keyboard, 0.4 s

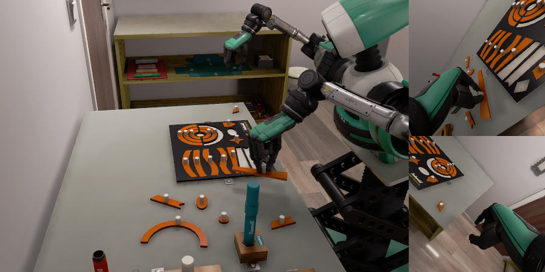R 117 434 1314, 0 100 0, -92 0 -40, 15, tips 15 25 124, 15 68 125, 6 44 74, -9 40 65, -21 39 59. L 142 482 727, 1 98 -22, 100 0 3, 1, tips 15 -35 125, 16 -56 126, 6 -44 65, -10 -41 58, -22 -41 52. Base. Camera 550, 0 48 88, 100 0 0

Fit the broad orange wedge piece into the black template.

L> a8 r1 w27 e17 x1
